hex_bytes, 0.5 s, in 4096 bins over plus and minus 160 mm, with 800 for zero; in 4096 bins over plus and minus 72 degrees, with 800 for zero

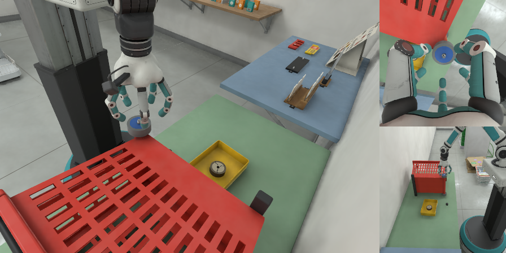R -89 334 414, 0 100 0, -29 0 96, 82, tips 0 -49 146, 47 -16 146, 29 39 146, -29 40 146, -46 -16 147. Base. Camera 658, 6 67 74, 100 -9 0

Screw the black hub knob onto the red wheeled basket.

4DDAA97A280080080078C80080080080080080080780D801800800800800800800800800800
